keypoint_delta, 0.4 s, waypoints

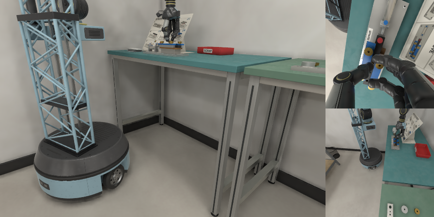R 47 -4 1300, 0 100 0, 57 0 82, 32, tips 0 -28 175, 30 -9 161, 0 27 178, -30 -17 149. Base. Camera 951, 0 35 94, 100 -1 0

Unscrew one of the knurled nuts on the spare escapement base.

R500500500483500534517500466t500500500i500500500m500501500r500500500
